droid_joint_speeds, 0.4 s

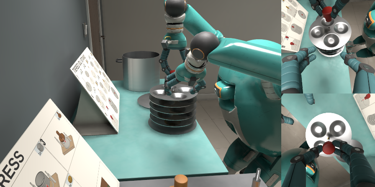R joints 154 35 -92 85 -47 89 -63, 399 72 1103, -2 -1 -100, 78 -63 -1, 24, tips 0 -21 145, 12 19 146, -12 21 146. L joints 94 103 -48 120 -40 69 -144, 402 194 1072, 4 -66 -75, -99 6 -11, 64, tips 0 41 145, 12 -40 147, -12 -40 147. Torso joints 401. Base. Camera 618 931 1356, -10 -93 -36, -99 11 -2

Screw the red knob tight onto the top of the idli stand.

[-0.08, 0.00, -0.03, 0.16, -0.08, -0.15, 0.10, 0.92, 0.000, 0.000, 0.000, 0.000, 0.000, 0.000, 0.000, 0.000, 0.000, 0.00, 0.00, 0.00, 0.00, 0.00, 0.00, 0.00, 0.49, 0.000, 0.000, 0.000, 0.000, 0.000, 0.000, 0.000, 0.000, 0.000, 0.000, 0.000, -0.001, 0.000]
